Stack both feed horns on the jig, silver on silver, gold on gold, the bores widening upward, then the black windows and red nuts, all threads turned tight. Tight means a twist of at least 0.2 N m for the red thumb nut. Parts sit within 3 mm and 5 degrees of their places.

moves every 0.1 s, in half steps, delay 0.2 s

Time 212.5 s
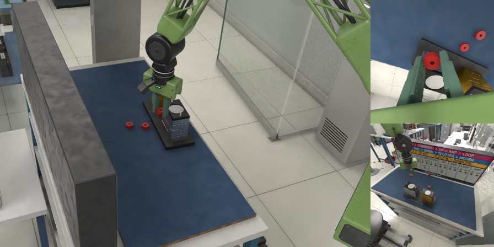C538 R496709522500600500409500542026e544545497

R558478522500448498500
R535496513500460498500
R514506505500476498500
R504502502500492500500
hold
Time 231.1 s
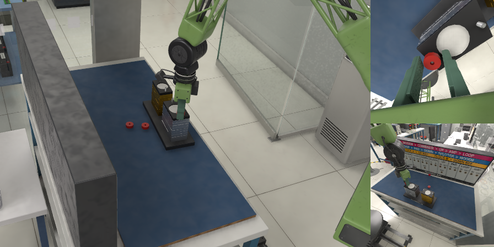C538 R510715528500600500498500600034e548545506

R500500500500420500500
R500500500502420500500
R500500500502420500500
R500500500500422500500
R500500500500422500500
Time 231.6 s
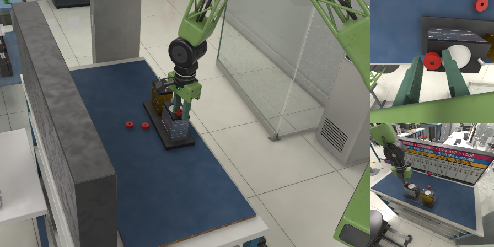C538 R511715528500600500435500576034e548545506

R500500500500420500500
R500500500500420500500
R500500500500420500500
R500500500500420500500
R500500500500420500500
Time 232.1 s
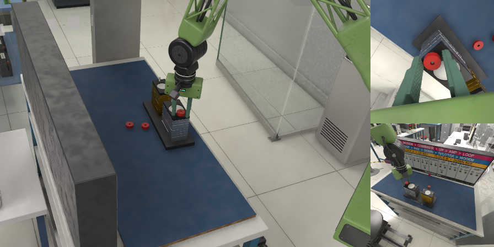C538 R511715528500600500401500511034e548545506

R500500500500420500500
R500500500500420500500
R500500500500426500500
R500500500500454500500
R500500500
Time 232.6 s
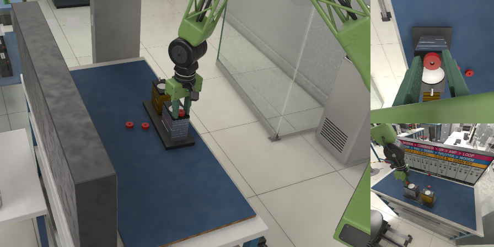C538 R511715528500600500425500434034e548545506

hold
R500500500500500500466
hold
R500500500
hold
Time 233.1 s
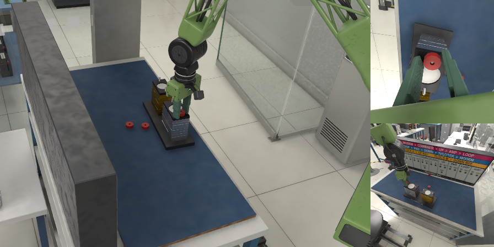C538 R511715528500600500435500424029e548545506

hold
hold
R500500500500534500500
R500500500500568500500
R500500500500580500500
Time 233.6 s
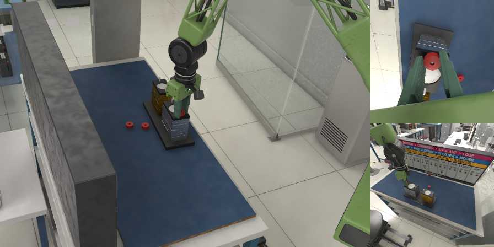C538 R511715528500600500432500427025e548545506

R500500500500580500500
R500500500500580500500
R500500500500580500500
R500500500500580500500
R500500500500580500500
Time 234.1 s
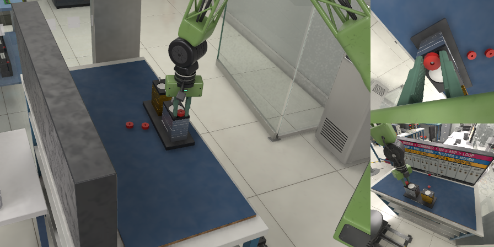C538 R511715528500600500401500485025e548545506

R500500500500580500500
R500500500500580500500
R500500500500580500500
R502500500500580500500
R502500500500580500500
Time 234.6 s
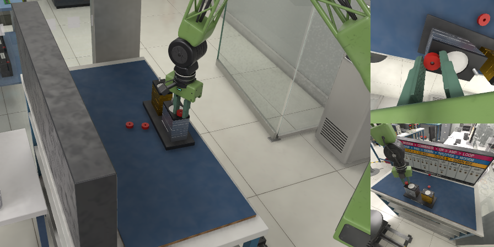C538 R510715528500600500423500563025e548545506

R502500500500580500500
R500500500500580500500
R500500500500580500500
R502500500500580500500
R502500500500580500500
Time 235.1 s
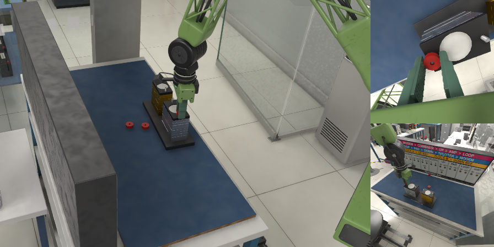C538 R510716528500600500480500598025e548545506

R502500500500580500500
R500500500500578500500
R500500500500578500500
R500500500500580500500
R500500500500580500500
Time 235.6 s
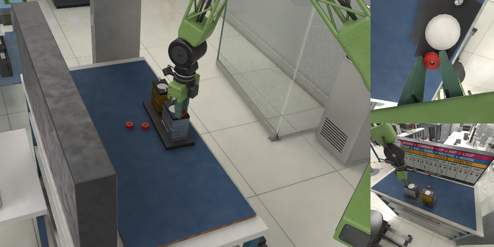C538 R511716528500600500559500581024e548545506

R500500500500580500500
R500500502500580502500
R500500502500580502500
R500500502500580500500
R500500500500580500500
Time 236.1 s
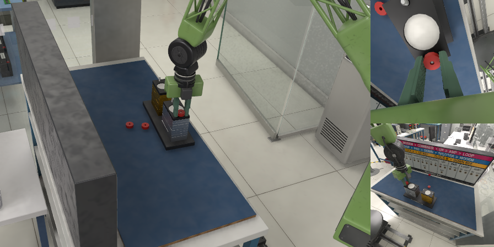C538 R511716528500600500598500518024e548545506

R500500500500580500500
R500500502500580500500
R502500502500580500500
R502500502500580500500
R502500500500580500500
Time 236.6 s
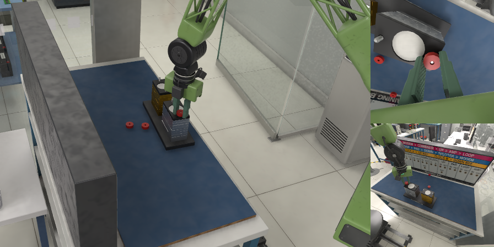C538 R510716528500600500584500445024e548545506

R502500500500580500500
R502500500500580500500
R502500502500580500500
R502500500500580500500
R502500500500580500500
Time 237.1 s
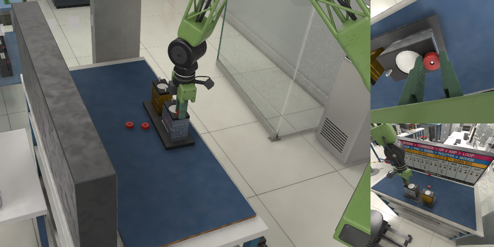C538 R510716528500600500523500403024e548545506

R502500500500574500510
R502500500500546500500
R502500500500516500500
hold
R500500500500494500500
